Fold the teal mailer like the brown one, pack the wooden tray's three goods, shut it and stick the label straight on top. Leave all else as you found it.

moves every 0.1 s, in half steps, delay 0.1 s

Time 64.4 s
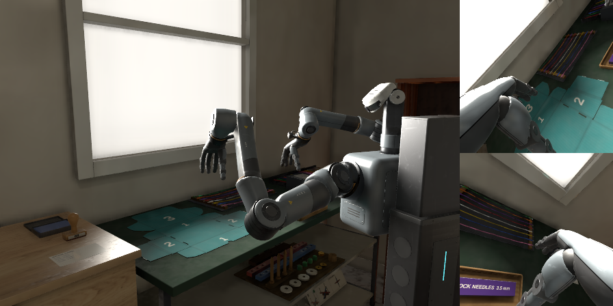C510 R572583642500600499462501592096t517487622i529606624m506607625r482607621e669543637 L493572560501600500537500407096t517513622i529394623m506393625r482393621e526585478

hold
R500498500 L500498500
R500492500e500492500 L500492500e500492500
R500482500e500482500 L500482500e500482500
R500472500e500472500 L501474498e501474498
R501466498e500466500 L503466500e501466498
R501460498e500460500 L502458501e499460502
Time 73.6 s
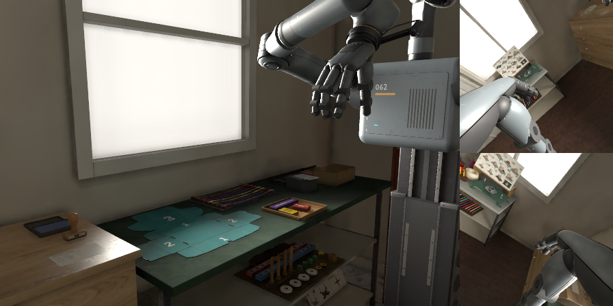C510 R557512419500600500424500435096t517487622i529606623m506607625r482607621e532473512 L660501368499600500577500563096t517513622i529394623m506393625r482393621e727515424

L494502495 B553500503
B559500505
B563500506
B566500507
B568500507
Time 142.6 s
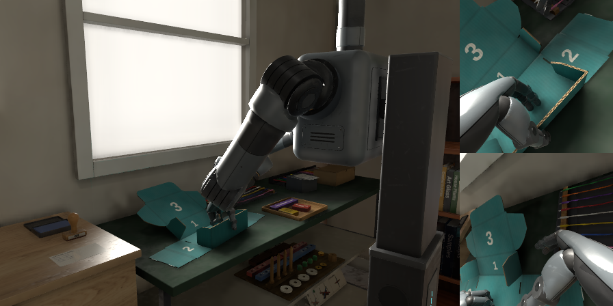C510 R505609609470539413429551548096t517484621i529608623m506609625r487536566e586530584 L501619552532590472563457435049t517486624i526422625m506421624r487460567e499558459

Rt502485493r500497501
hold
Rt501494496
hold
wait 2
R469516490501498498500
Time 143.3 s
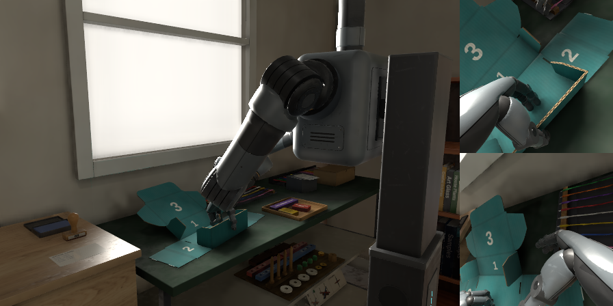C510 R505609609470539413429551548096t519469613i529609622m506610625r488533567e586530584 L501619552532590472563457435047t517485623i526421625m506421624r487460567e499558459

R439526476503496497500
R430528459497498500500 Lt501495500
R442522451492504507500
R453516447491510511500
R463512444490510512500
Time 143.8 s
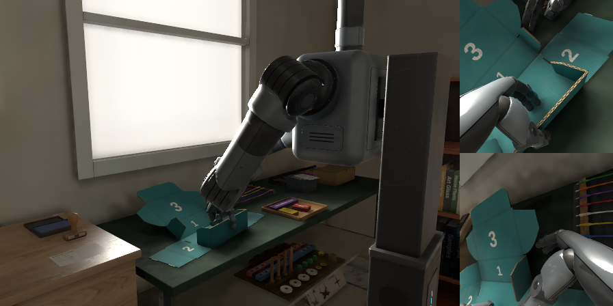C510 R492613600469536412428551546096t519469613i529609622m506610625r488533567e573534577 L501619552532590472563457435048t517485623i526421624m506421624r487460567e499558459

R484508446490508512500i500498501
R513502456492506509500i499495502e582522513
R532494467498504509500i499493502
R535484472502500510500i499494502
R534486474507500511500i500496501
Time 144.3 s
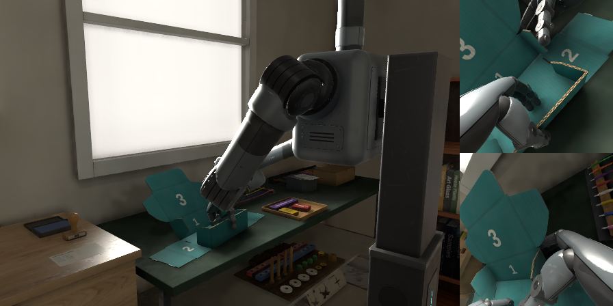C510 R491613587460528413426547549096t519469613i529605624m506610625r488533567e591539580 L501619552532590472563457435048t517485623i526421624m506421624r487460567e499558459

R531494474509500515500i499495502
R526504477508500519500
R524510480507500523500i500496501e540542470
R517516483503500525500i500503499e527550460 Lt500494500
R510518485500500523500i501509496e512550460
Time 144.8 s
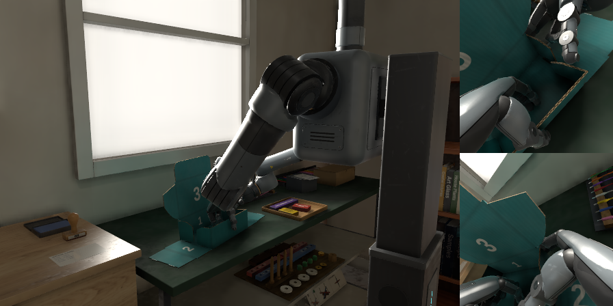C510 R500611582454528416421530553096t519469613i529602625m506610625r488533567e608542579 L501619552532590471563457435048t517485623i526421624m506421624r487460567e499558459

R504520488501500521500i501512495e497544462
R499522492502500520500i501511495e488538464
R498520493503500513500i501508496 Lt501494500
Rt496502502i500503499
Rt494503502i499494503
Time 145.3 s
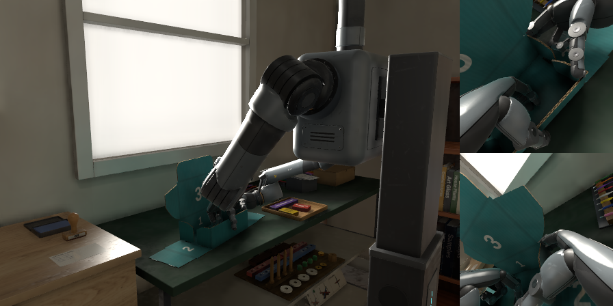C510 R501613580449521416417514554096t525469613i530617619m506610625r488533567e608552570 L502619552532590471563457435048t517486624i526421624m506421624r487460567e499558459

hold
hold
R498516496500500503500 Li501493502
R498520496 Lt501493500
hold
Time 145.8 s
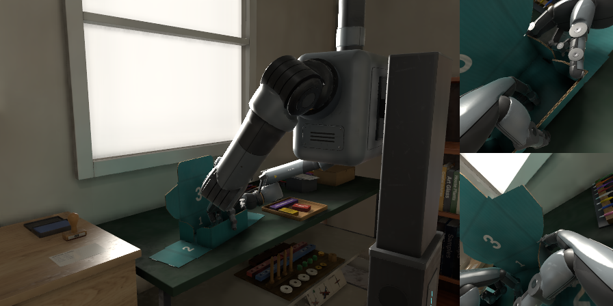C510 R501613580449520416417515554096t527471614i530614620m506610625r488533567e607552570 L502619552532590472563457435048t517485624i526421625m506421624r487460567e499558459

R501516496
Li501493500
Lt501494500
R501516496
R501518496
R501522496
Rt490499499
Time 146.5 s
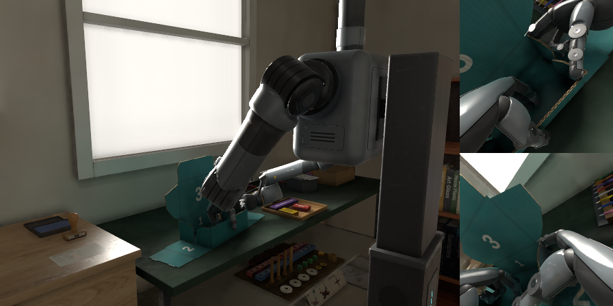C510 R501614580449520416417515554096t529470614i530614620m506610625r488533567e606552570 L502619551532590472563457435048t517485624i526421625m506421624r487460567e499558459

Rt489500500
Rt489501501
hold
Rt489503502
R499520494 Lt501494499
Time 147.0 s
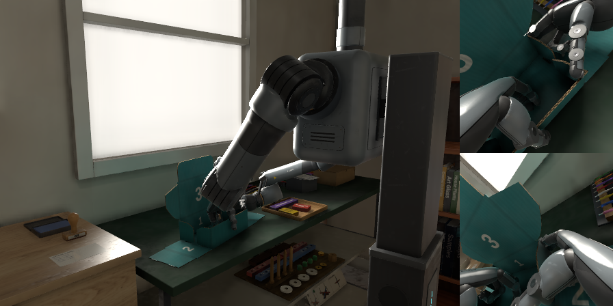C510 R501614580450520416417516553096t530470614i530614620m506610625r488533567e606552570 L502619551532590472563457435048t517485624i526421625m506421624r487460567e499558459

R499522494
hold
Lt501496500
hold
Lt500496500
L503526490t500499500i501491500m500497500
L503500490t500501500i501488500m500496500
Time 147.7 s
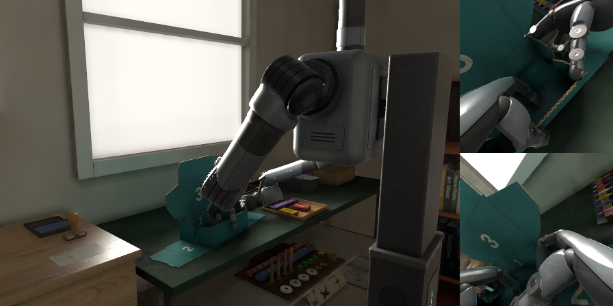C510 R501615580450520416417516553096t531470614i530614620m506610625r488533567e606552570 L502619551532590472563457435047t517484623i526421625m506421624r487460567e499558459

L502468491t500502501i501488500
L498434496t500504500
L494410495498498499500t500504500i500503500e478486498
L473420470508494506500t500503500i499507500
L451438442516490513500t500502500
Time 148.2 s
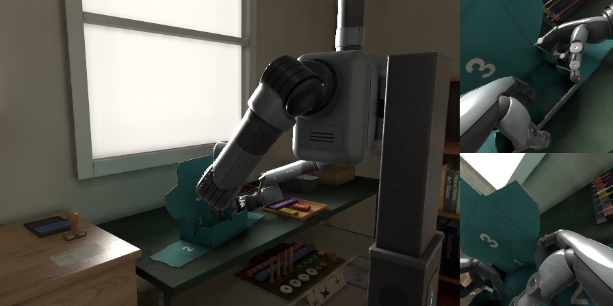C510 R501615580450519416417516553096t532470613i530614620m506610625r488533567e606552570 L500602548532590472565457437057t517488624i527413625m506417624r487460567e495557455

L437460418517490517500
L432478409517494517500
L432496409516498515500i500501500
L437508410514502514500e493484378
L440516412511504512500e496476384
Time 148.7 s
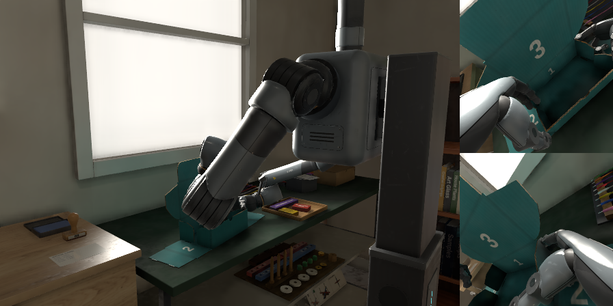C510 R501615580450520416417516553096t532469613i530614620m506610625r488533567e606552570 L485597527521597487572476435056t517489624i527416625m506417624r487460567e492558430

L438520411508504509500e503470392
L437524410505502504500e507466403
L435530409e508462411
L437538410e509460422
L440544415499500502500
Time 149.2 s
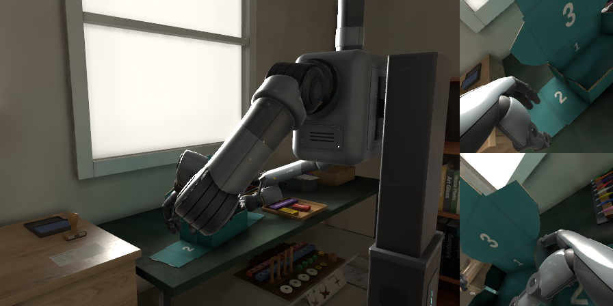C510 R501615580450520416417516553096t532469613i530614620m506610625r488533567e606552570 L468603503516598493572483432056t517489624i527417625m506417624r487460567e492550402

L452546432
L467544452
L480542471
L489536486
L494522495
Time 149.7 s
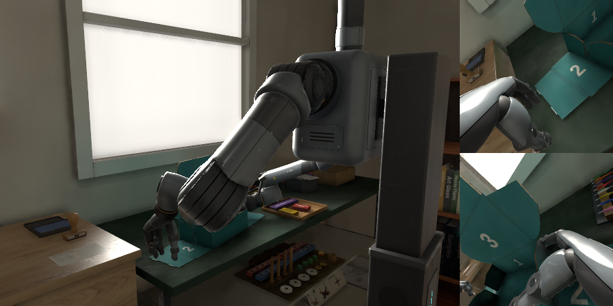C510 R501615580450520416417516553096t532469613i530614620m506610625r488533567e606552570 L459614488515599492572484432056t517489624i527417625m506417624r487460567e495544391

hold
hold
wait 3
L497502503
hold
hold
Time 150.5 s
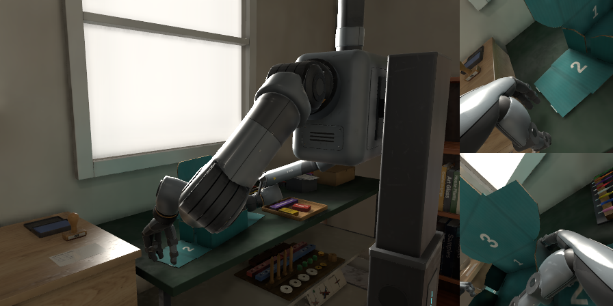C510 R501615580450520416417516553096t532469613i530614620m506610625r488533567e606552570 L458616488515599492572484433056t517489624i527417625m506417624r487460567e496545391

hold
Rt486500499i500502499m500507498
Rt486500500
Ri500503498
Rt487504503i500502499
Rt487505503
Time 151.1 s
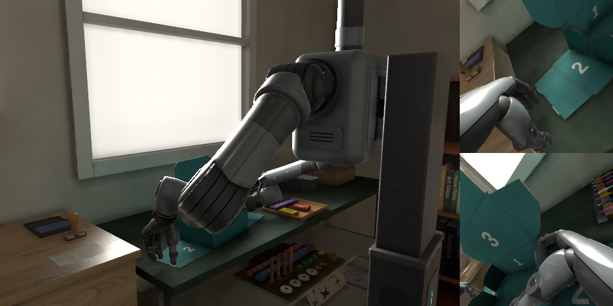C510 R501615579449520416417516554096t532467611i530617618m506617623r488533567e606552570 L458616488515599492572484433056t517489624i527417625m506417624r487460567e496545391

hold
hold
R503514500
hold
hold
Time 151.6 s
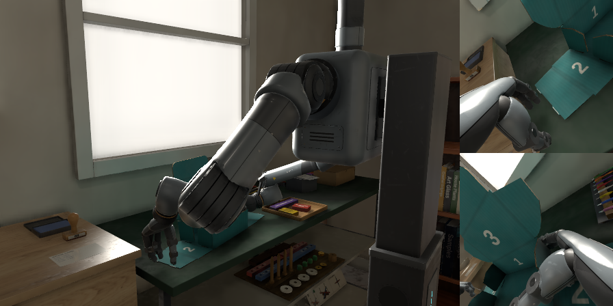C510 R501615579450520416417517554096t532467611i531620617m506617623r488533567e606552570 L458616488515599492572484433056t517489624i527417625m506417624r487460567e496545391

R507514498
R509514495
R511514493
R513514493
hold
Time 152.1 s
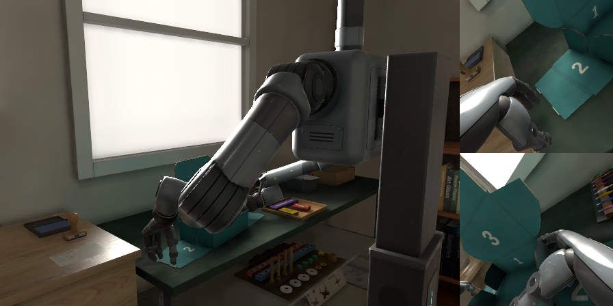C510 R502615578450520416417517554096t532468612i531620617m506617623r488533567e608552569 L458616488515599492572484433056t517489624i527417625m506417624r487460567e496545391

hold
hold
R505518497
R505520497
R509520495
R512520492
